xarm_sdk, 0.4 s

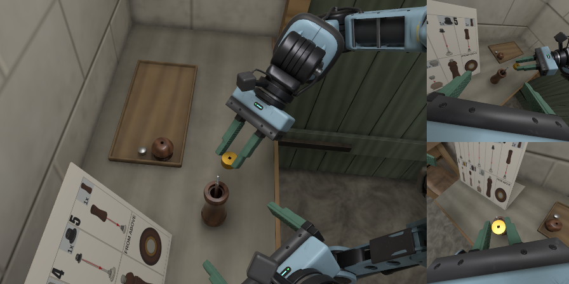R 439 -107 209, 46 55 -70, 77 -64 0, 30. L 413 81 280, 47 -68 -56, -68 -68 25, 110. Base. Camera 462 279 766, 2 -60 -80, -99 -9 5
right.set_servo_cartesian([439.2, -106.9, 208.9, 180.0, -45.6, 50.0])
right.set_gripper_position(229)
left.set_servo_cartesian([413.2, 81.4, 280.3, 155.9, -51.8, -25.6])
left.set_gripper_position(850)
base.move(0.0, 0.0, 0.0)

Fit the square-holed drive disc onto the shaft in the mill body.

right.set_servo_cartesian([436.8, -103.7, 208.9, 179.9, -45.7, 50.4])
right.set_gripper_position(182)
left.set_servo_cartesian([413.1, 81.2, 280.3, 155.9, -51.8, -25.6])
